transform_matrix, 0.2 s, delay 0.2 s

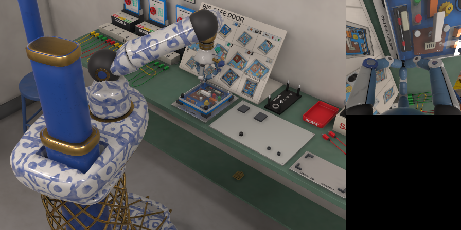R 480 -184 47, 0 0 -100, -54 84 0, 8, tips 0 -12 133, 10 6 133, -11 6 133. Base. Camera -970 -740 1061, 71 35 -61, 43 -90 -2
matrix: -0.842 -0.539 -0.005 0.480 -0.539 0.842 0.000 -0.184 0.004 0.003 -1.000 0.047; gripper: 0.008; thumb: 0.000 -0.012 0.133; index: 0.010 0.006 0.133; middle: -0.011 0.006 0.133
base: 0.000 0.000 0.000

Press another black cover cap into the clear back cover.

matrix: -0.842 -0.539 -0.005 0.480 -0.539 0.842 0.000 -0.184 0.004 0.003 -1.000 0.041; gripper: 0.000; thumb: 0.000 -0.002 0.126; index: -0.004 -0.002 0.122; middle: 0.002 -0.002 0.122
